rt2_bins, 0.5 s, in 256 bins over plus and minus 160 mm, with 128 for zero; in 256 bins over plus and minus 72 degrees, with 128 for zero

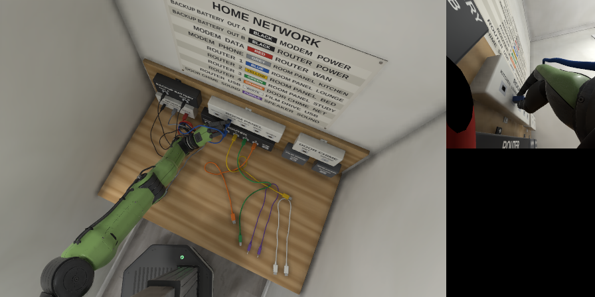R -319 -697 995, -92 -39 -2, -12 21 97, 0, tips 7 36 123, 16 56 125, 6 45 63, -10 43 56. Base. Camera -319 -244 2063, 1 -31 -95, -100 -2 -1

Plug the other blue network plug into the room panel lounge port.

0 126 124 125 128 128 128 217 128 100 137 123 157 138 128 127 136 128 126 137 128 128 128
